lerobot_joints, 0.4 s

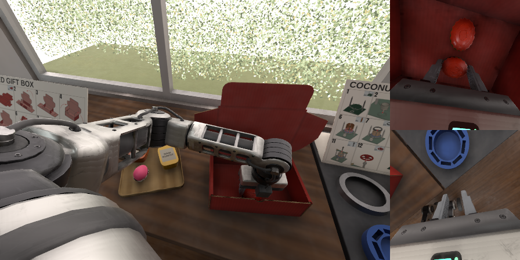R joints 102 64 -111 129 -101 74 -114, 372 -236 148, 18 0 -98, 0 -100 0, 31. L joints 57 29 -79 99 -128 91 -76, 434 111 23, 14 10 -99, 60 -80 1, 59. Torso joints 371. Base. Head 42 40. Camera 104 56 513, 57 51 -65, 66 -75 0
{"right_j1.pos": 102.5, "right_j2.pos": 64.2, "right_j3.pos": -111.2, "right_j4.pos": 129.2, "right_j5.pos": -101.5, "right_j6.pos": 74.5, "right_j7.pos": -113.6, "right_grip.pos": 28, "left_j1.pos": 57.4, "left_j2.pos": 29.2, "left_j3.pos": -78.7, "left_j4.pos": 99.3, "left_j5.pos": -128.3, "left_j6.pos": 91.2, "left_j7.pos": -75.8, "left_grip.pos": 54, "t1.pos": 371.2, "forward.pos": 0.0, "left.pos": 0.0, "turn_left.pos": 0.0, "pan.pos": 41.5, "tilt.pos": 40.4}

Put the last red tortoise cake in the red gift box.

{"right_j1.pos": 102.4, "right_j2.pos": 64.2, "right_j3.pos": -111.2, "right_j4.pos": 129.2, "right_j5.pos": -101.5, "right_j6.pos": 74.5, "right_j7.pos": -113.6, "right_grip.pos": 28, "left_j1.pos": 57.0, "left_j2.pos": 29.1, "left_j3.pos": -78.9, "left_j4.pos": 98.8, "left_j5.pos": -128.7, "left_j6.pos": 90.7, "left_j7.pos": -76.0, "left_grip.pos": 67, "t1.pos": 371.2, "forward.pos": 0.0, "left.pos": 0.0, "turn_left.pos": 0.0, "pan.pos": 41.5, "tilt.pos": 40.4}
